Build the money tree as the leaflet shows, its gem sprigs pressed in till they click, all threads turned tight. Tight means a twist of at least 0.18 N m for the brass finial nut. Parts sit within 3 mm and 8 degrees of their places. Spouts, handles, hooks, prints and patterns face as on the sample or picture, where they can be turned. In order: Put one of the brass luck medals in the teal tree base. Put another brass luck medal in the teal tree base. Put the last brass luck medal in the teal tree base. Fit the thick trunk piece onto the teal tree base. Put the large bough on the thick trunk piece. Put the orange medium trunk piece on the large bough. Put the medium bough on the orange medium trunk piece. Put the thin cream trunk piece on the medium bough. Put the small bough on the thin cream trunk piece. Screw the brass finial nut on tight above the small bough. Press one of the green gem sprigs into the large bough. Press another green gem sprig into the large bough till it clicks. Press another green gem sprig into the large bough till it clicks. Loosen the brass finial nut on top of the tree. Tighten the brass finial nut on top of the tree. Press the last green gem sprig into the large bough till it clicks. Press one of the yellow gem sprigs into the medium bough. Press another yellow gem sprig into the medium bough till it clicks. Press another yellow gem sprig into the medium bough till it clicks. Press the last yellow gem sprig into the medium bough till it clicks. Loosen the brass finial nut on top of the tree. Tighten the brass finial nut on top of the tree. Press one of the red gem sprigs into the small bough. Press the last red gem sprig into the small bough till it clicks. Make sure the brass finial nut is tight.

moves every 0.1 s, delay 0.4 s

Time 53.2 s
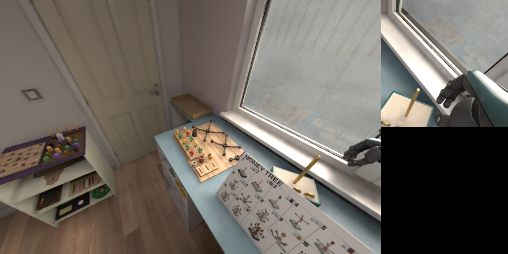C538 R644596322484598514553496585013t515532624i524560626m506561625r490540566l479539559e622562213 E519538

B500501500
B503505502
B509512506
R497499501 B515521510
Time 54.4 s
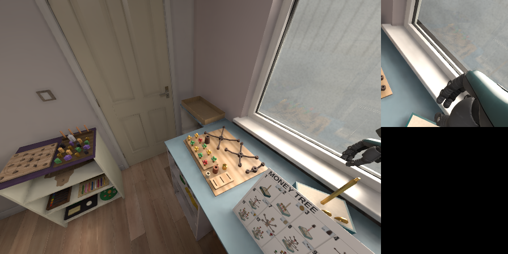C538 R644596322484598515553496585013t515532624i524560626m506561625r490540566l479539559e623562210 E519538

B536556526
B535554524
B533550522
B531546520
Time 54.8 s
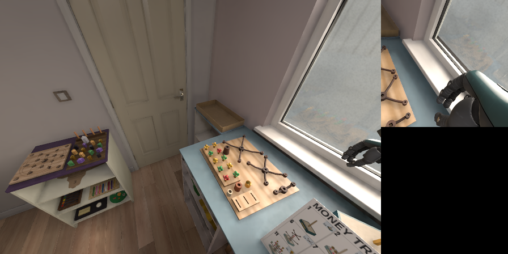C538 R644596322484598515553496584013t515532624i524560626m506561625r490540566l479539559e624562209 E519538

B527540518
B523534515
B518526512
B513519509
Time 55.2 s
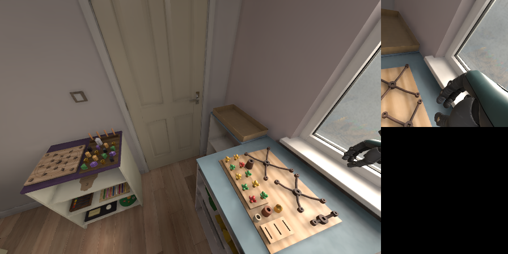C538 R645596321484598515553496585013t515532624i524560626m506561625r490540566l479539559e624562208 E519538

B507510505
hold
hold
hold
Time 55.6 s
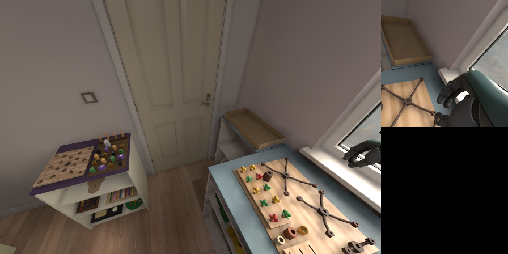C538 R645596321484598515553496584013t515532624i524560626m506561625r490540566l479539559e623562210 E519538

hold
hold
hold
hold
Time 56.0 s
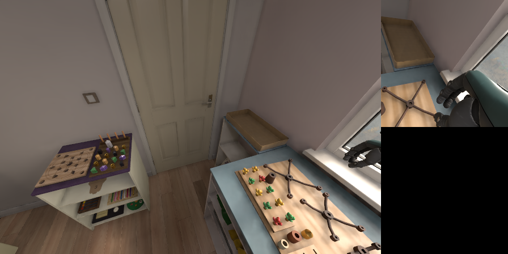C538 R645596321484598515553496584013t515532624i524560626m506561625r490540566l479539559e622562212 E519538

hold
hold
hold
E495500
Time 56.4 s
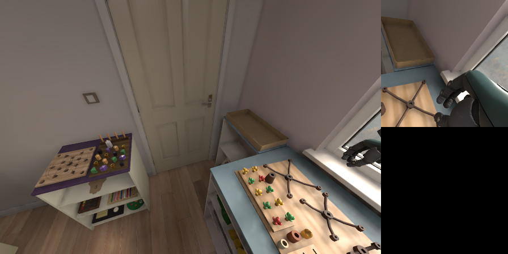C538 R644596322484598515553496585013t515532624i524560626m506561625r490540566l479539559e622562213 E519538

E475501
E443503
E409504
E383506
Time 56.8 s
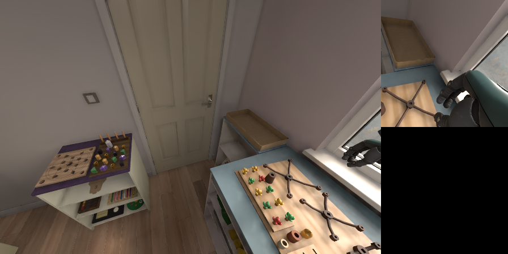C538 R644596322484598515553496585013t515532624i524560626m506561625r490540566l479539559e622562213 E519538

E371506
E376506
E396505
E429503
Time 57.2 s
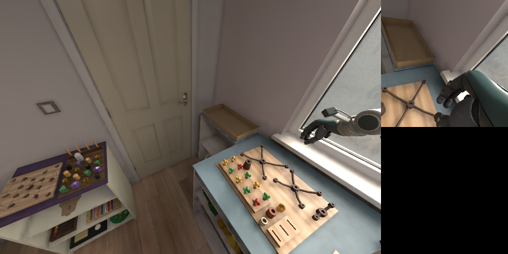C539 R615596356481598510530496595013t515532624i524560626m506561625r490540566l479539559e622561245 E504538

hold
hold
hold
hold
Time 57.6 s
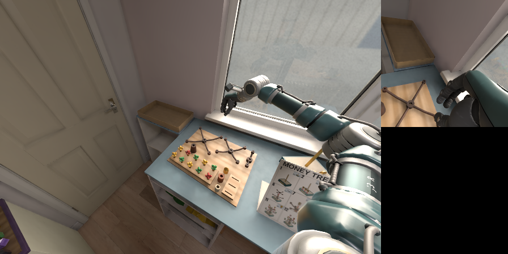C540 R545595394478598500484496599013t515532624i524560626m506561625r490540566l479539559e600561298 E478540

hold
hold
hold
Rt500499500i500503500m500499499
Rt500488502i499515502m499491492
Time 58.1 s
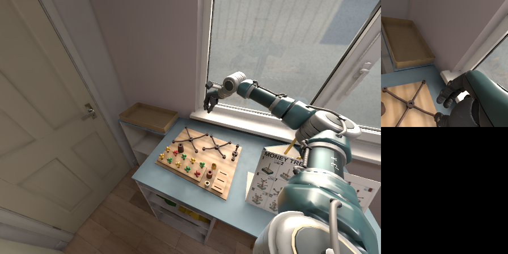C540 R523595399478598497471496596013t515532624i524560626m506561625r490540566l479539559e590561311 E470540

Rt500472502i499531502m499482474
Rt501462500i496538499m499484460
Rt501466497i493530496m501492461
Rm501499478
Ri495506498m501500491
Rm500501495
Rt500503501i499499500
